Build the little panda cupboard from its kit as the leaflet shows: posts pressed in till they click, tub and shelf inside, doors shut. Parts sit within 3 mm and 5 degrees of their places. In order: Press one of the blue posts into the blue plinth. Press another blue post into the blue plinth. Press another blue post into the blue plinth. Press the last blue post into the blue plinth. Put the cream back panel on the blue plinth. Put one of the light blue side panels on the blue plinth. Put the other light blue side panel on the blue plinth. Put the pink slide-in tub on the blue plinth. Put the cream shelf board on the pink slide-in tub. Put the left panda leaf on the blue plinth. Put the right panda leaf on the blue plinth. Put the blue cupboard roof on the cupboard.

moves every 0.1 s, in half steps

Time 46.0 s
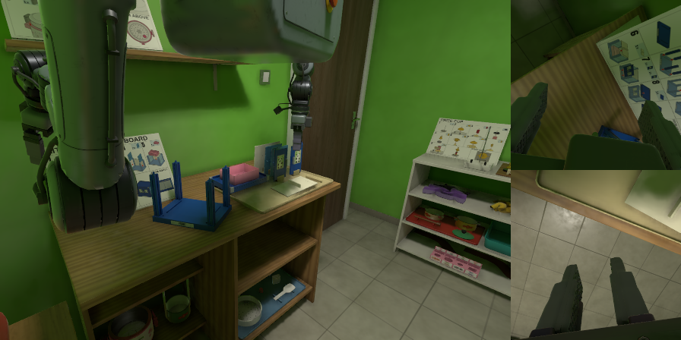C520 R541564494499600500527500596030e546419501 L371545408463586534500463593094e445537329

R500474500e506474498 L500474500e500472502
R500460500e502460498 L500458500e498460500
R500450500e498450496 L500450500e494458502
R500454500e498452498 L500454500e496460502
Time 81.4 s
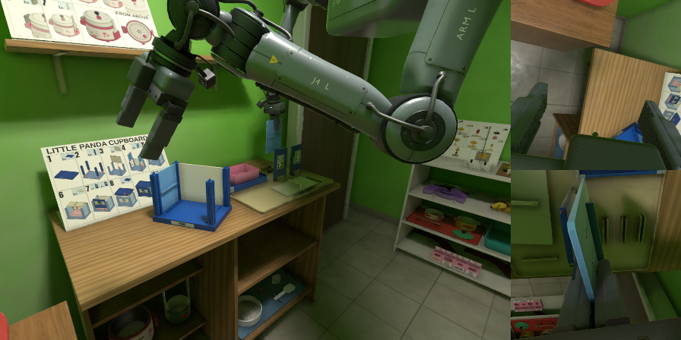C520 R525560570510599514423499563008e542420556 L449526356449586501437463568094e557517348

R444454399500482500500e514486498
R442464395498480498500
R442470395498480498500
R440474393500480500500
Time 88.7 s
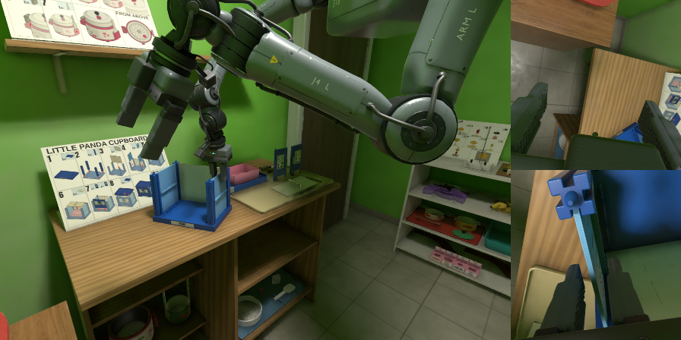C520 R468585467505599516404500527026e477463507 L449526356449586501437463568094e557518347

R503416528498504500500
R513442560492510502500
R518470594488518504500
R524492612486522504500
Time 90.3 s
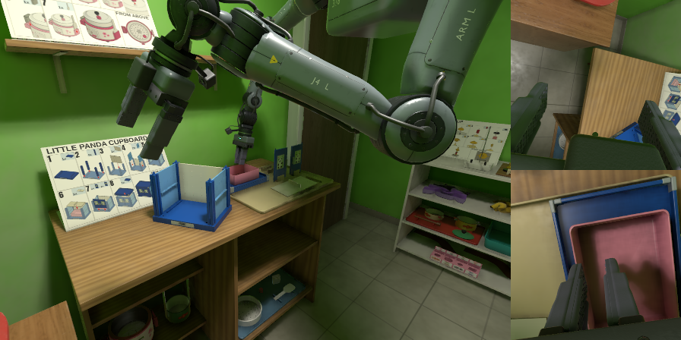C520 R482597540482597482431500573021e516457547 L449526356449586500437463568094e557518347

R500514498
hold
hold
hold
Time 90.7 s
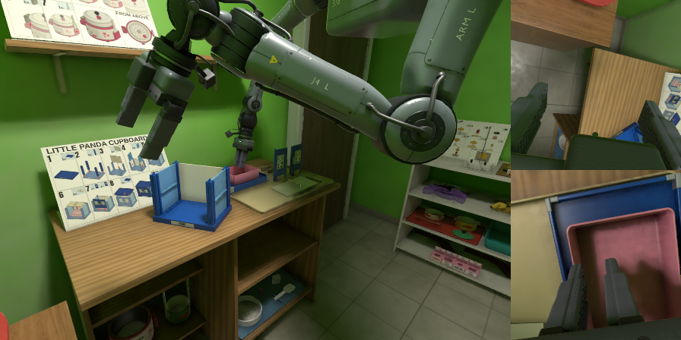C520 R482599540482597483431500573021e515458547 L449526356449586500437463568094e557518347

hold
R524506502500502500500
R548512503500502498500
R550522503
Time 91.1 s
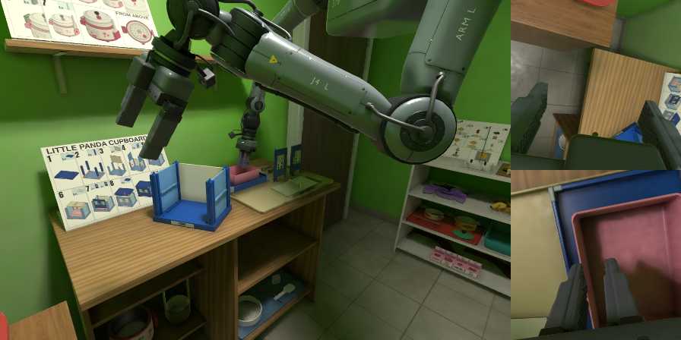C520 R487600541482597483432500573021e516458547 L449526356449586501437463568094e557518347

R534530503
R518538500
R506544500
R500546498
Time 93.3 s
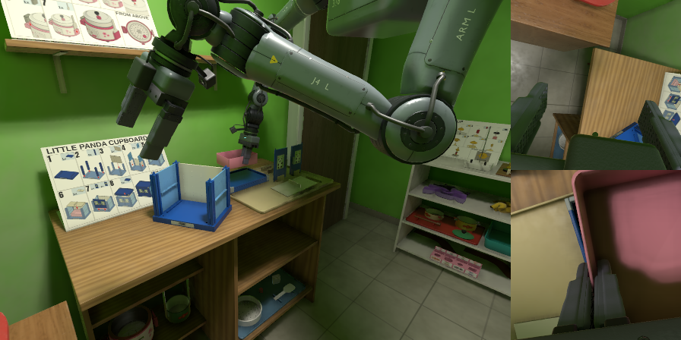C520 R486591533480597486443500582007e521451551 L449526356449586501437463568094e557518347

R444436417498532500500
R442444411500534500500
R440452409500536500500
R438458409500536500500
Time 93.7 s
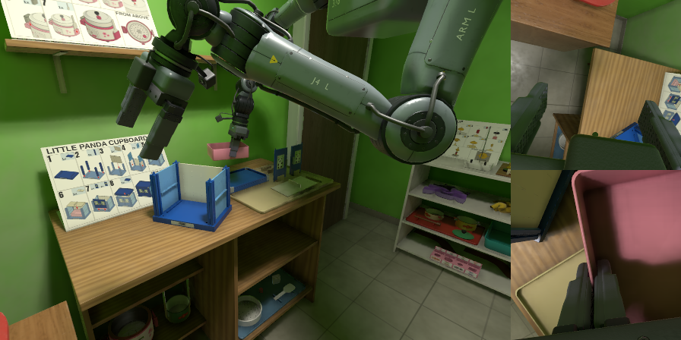C520 R474578514477597491467501594007e520448551 L449526356449586500437463568094e557518347

R438462407500536500500
R438466405500536500500
R438470403502536500500
R438472403502536500500
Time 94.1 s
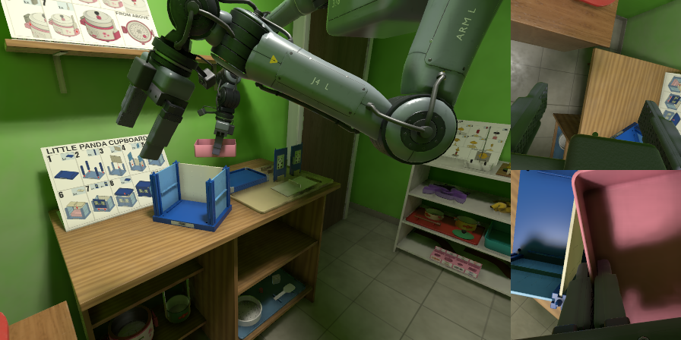C520 R460570492475597498495500600007e507453543 L449526356449586500437463568094e557518347

R438476403500534500500e415526430
R438482403500532500500
R436488401500530500500
R440500405500528500500
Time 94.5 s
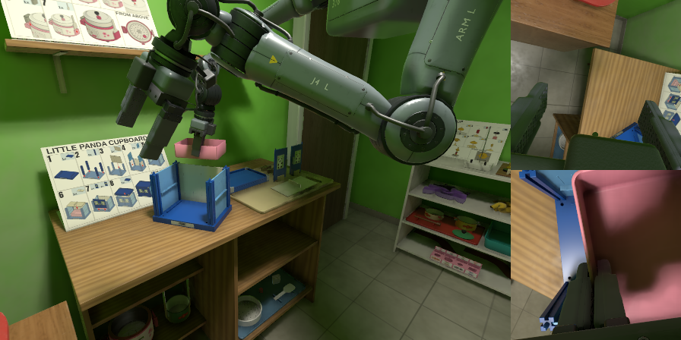C520 R445566470475597504519501598007e489459526 L449526356449586500437463568094e557518347

R455524427502518500500
R473542453
R488530480500502500500
R496508496
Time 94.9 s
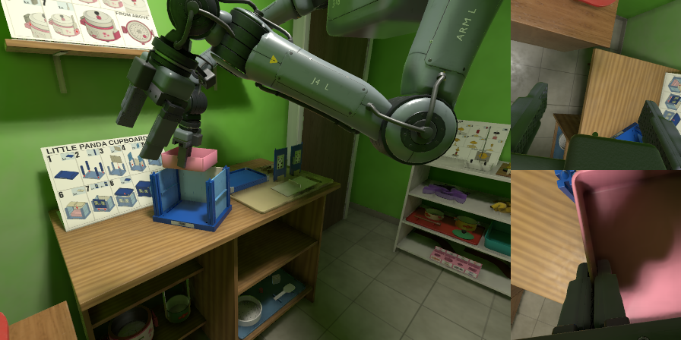C520 R438572459476597507528500596007e481466512 L449526356449586500437463568094e557518347

hold
hold
hold
hold
R502506500500500502500
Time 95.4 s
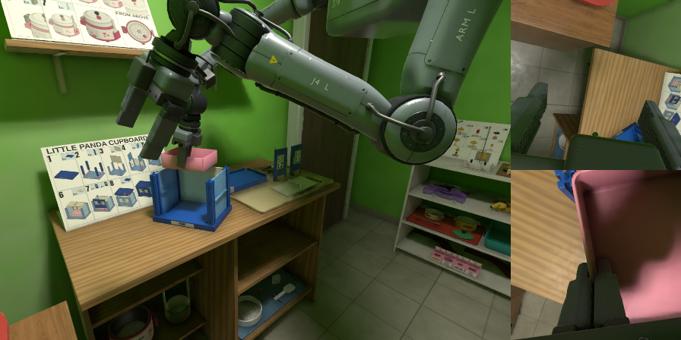C520 R438572459476597507528500596007e481466513 L449526356449586500437463568094e557518347

R504516498500498502500
R504532498
R500548500
R500570498
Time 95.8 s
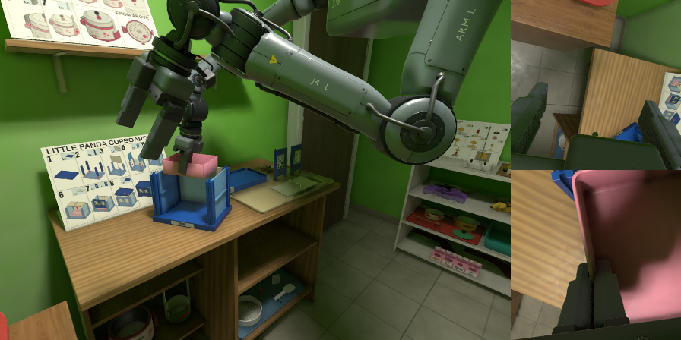C520 R439579459475597507527500596007e482469511 L449526356449586500437463568094e557518347

R502592498
R502600500e507548454
R502602500e509550448
R498600500e513554442
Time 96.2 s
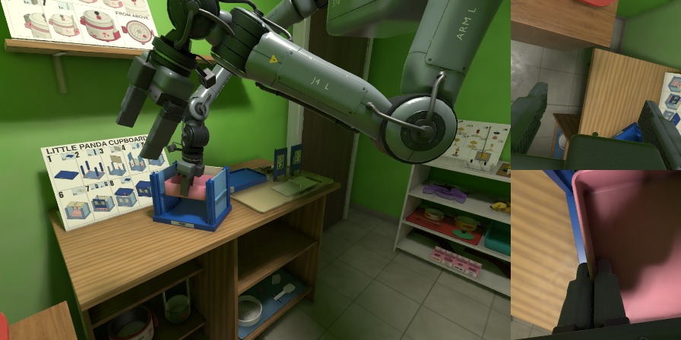C520 R439598459476597507527500596007e483480501 L449526356449586500437463568094e557518347

R500594500e519556438
R500562500e517538454
R500530500
R498516502
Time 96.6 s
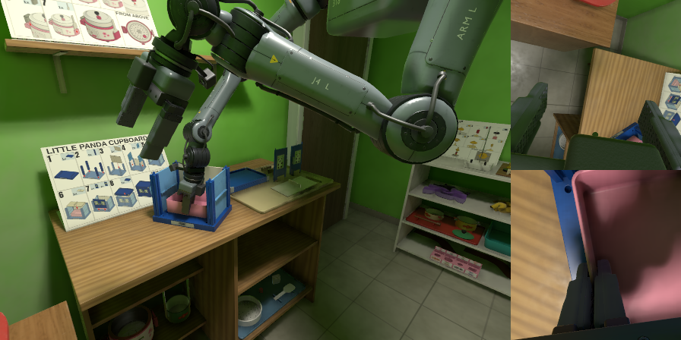C520 R439615459475597507527500596007e487489490 L449526356449586500437463568094e557517347

R502516500
hold
R500504498
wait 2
R500500500
hold
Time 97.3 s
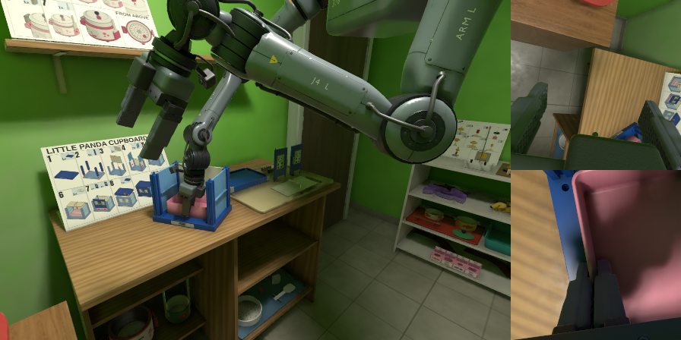C520 R439617459475597507527500596007e487490489 L449526356449586501437463568094e557518347

hold
hold
R500500498500500500514
hold
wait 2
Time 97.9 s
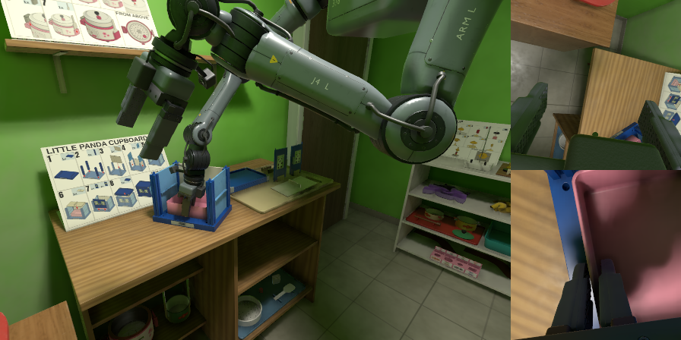C520 R439617459475597507527500596020e487490489 L449526356449586501437463568094e557518347

hold
hold
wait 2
R500462500
R500422500
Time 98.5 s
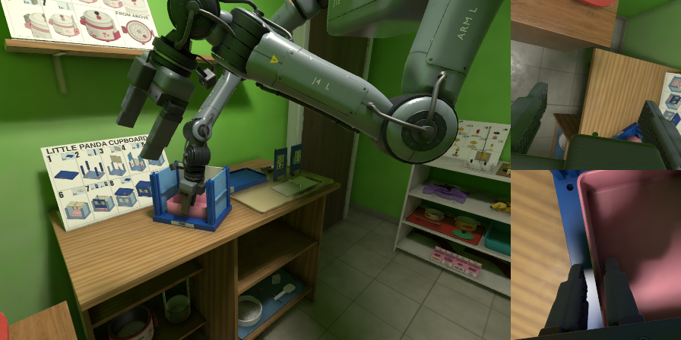C520 R439611458475597507527500596021e486488492 L449526356449586500437463568094e557518347

R496402506
R504402506500506500500
R518404512498528498500
R528408521498550496500
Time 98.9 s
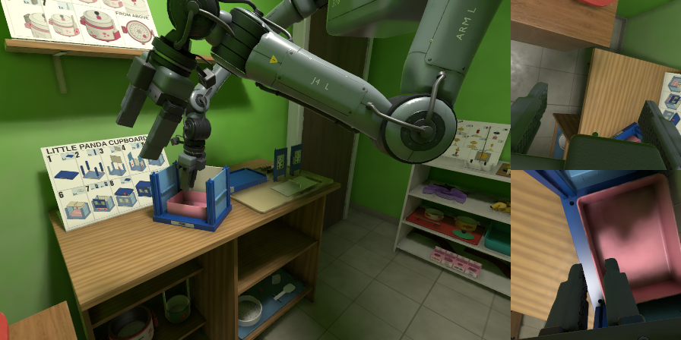C520 R441592460476597508536501593021e484476507 L449526356449586501437463568094e557518348

R539422529498560496500e507474542
R549438535496562496507
R559454543496562496500
R565464545498562496500
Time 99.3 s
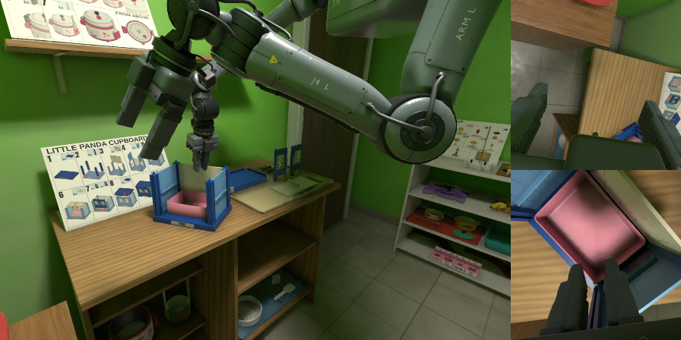C520 R453576468485598515578502563021e488472517 L449526356449586501437463568094e557518348

R565476543498562498500
R565484543496562498500
R567490545496562498500
R563492543496562500500
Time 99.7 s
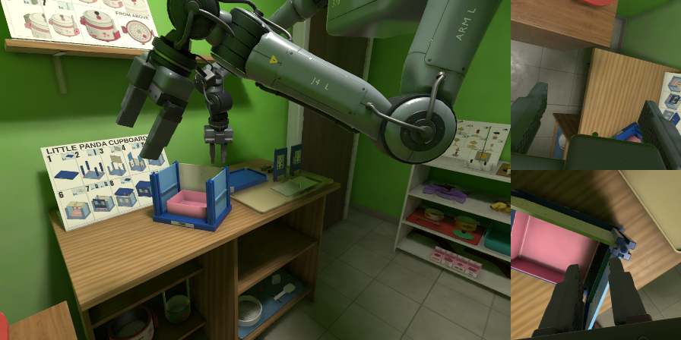C520 R466573477492598517597503526028e494471526 L449526356449586501437463568094e557518348

R563496541496562500500
R563500541496562500500
R561502539496560500500e535482539
R559504539496560502500e535476539
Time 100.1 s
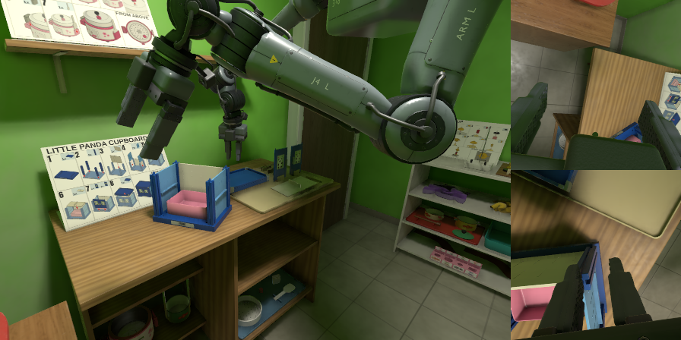C520 R481573487500599515596504473028e503468535 L449526356449586501437463568094e557518348

R559506539496560502500
R559508539496560502500
R557508537496560504500
R557508537498562504500
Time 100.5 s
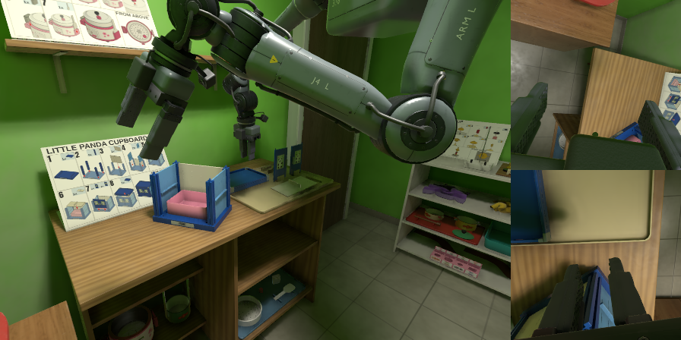C520 R495574495504599512573505431028e512463543 L449526356449586501437463568094e557517348

R559510537498560504500
R559512537498560504500
R559514539498560504500
R557514539498560504500
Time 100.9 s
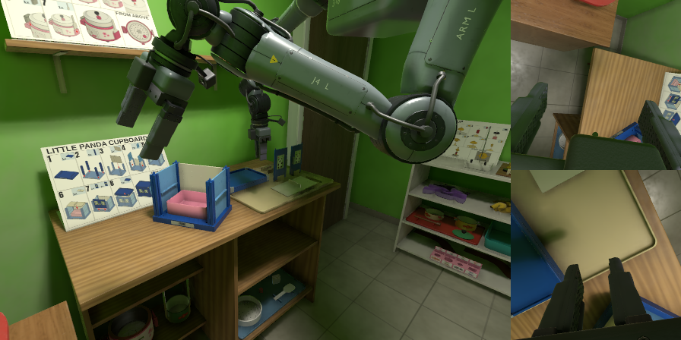C520 R508577504506599508533506406028e521456549 L449526356449586501437463568094e557517348

R557516539500560504500
R559518539500560504500
R561518539500560504500
R561520541502560504500
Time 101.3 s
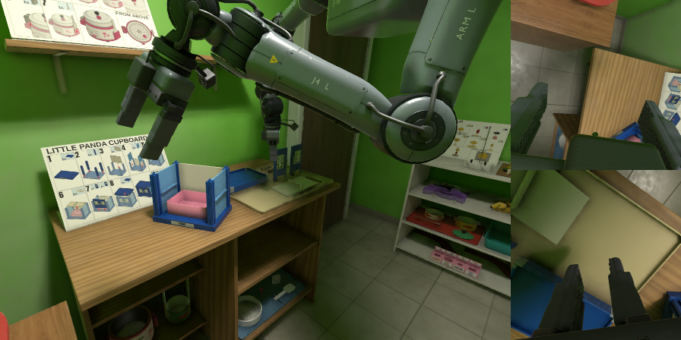C520 R521581513506600506486507401028e527450553 L449526356449586501437463568094e557517348

R561524541502560504500
R563526543502560504500
R565530543504560504500
R565536545504558504500
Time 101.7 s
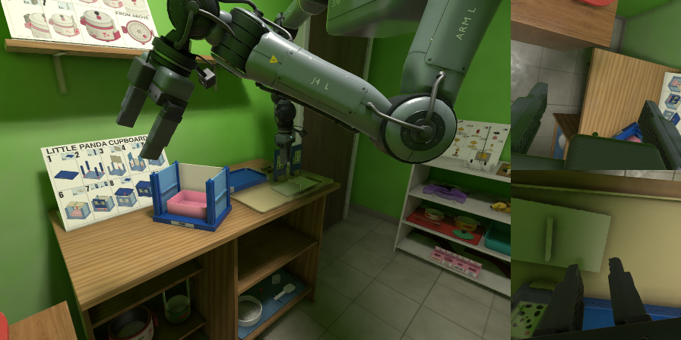C520 R536588522506600506442508419028e530449554 L449526356449586501437463568094e557517348

R565546543504556504500
R563556541502550502500
R545566529502530500500
R524564516502510500500e498558482
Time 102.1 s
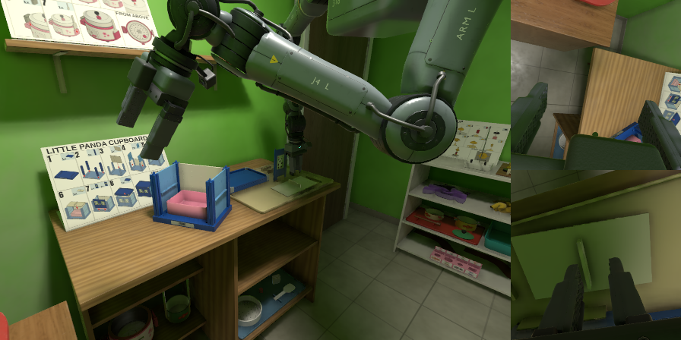C520 R548601530507600506421509440028e533458552 L449526356449586501437463568094e557517348

R510540504
hold
R502500502500500500500
hold
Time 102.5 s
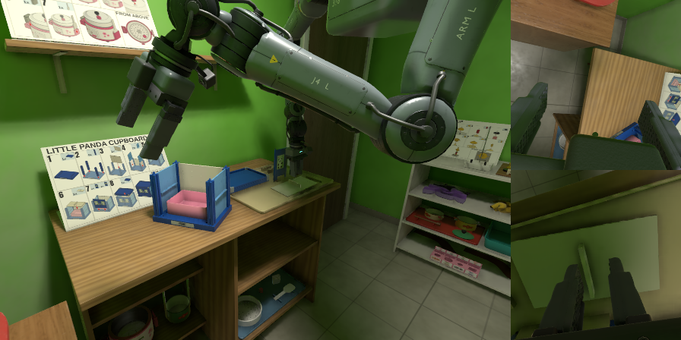C520 R548604531506600506420509440028e532463551 L449526356449586501437463568094e557517347

hold
hold
R499512528
R499528552
R499542546
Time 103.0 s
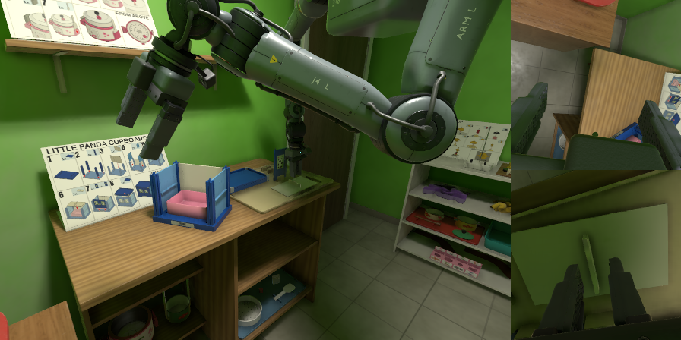C520 R548608537506600506420509440028e532465550 L449526356449586501437463568094e557517348

R500552526
R502556510
R502550504
R500530502
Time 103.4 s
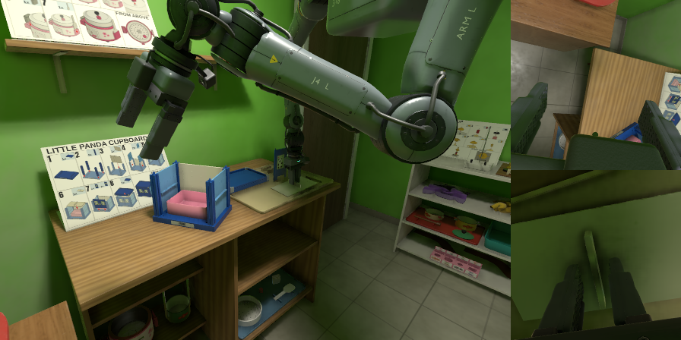C520 R548618540506600506421509440028e534475545 L449526356449586500437463568094e557517347

hold
hold
R500500500500498500472
hold
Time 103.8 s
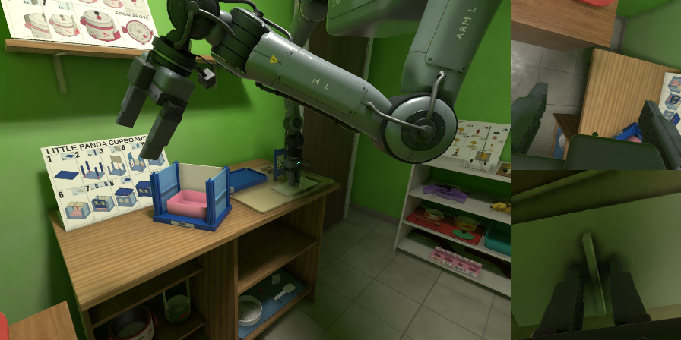C520 R548621540506600506421509439028e534476545 L449526356449586500437463568094e557517347

hold
hold
hold
hold
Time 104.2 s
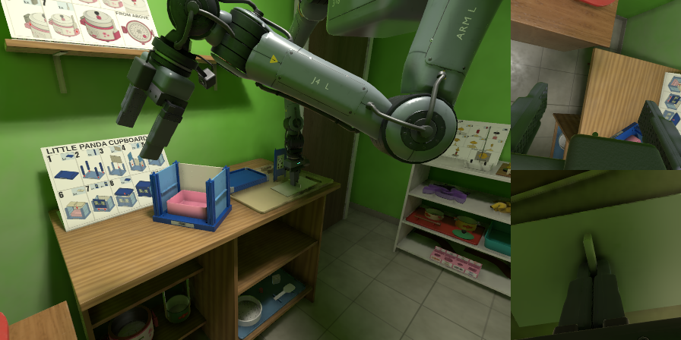C520 R548621540506600506421508439006e534476545 L449526356449586501437463568094e557517348

hold
hold
R498458492500498500500
R494414478500492500500
R485402458500476500500
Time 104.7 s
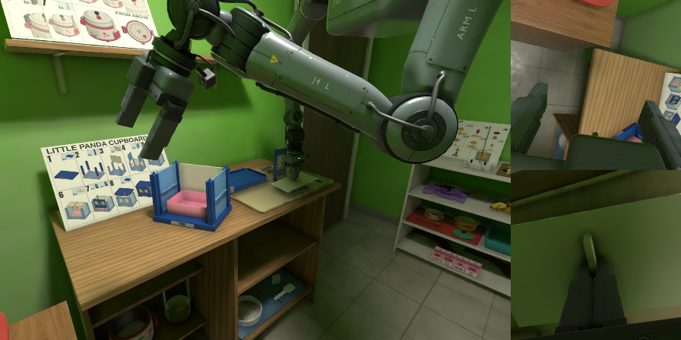C520 R548611538506600506423509437005e533468549 L449526356449586501437463568094e557517348

R475410430500460500500
R464420413500452498500
R454428409500448498500
R444434409502444498500
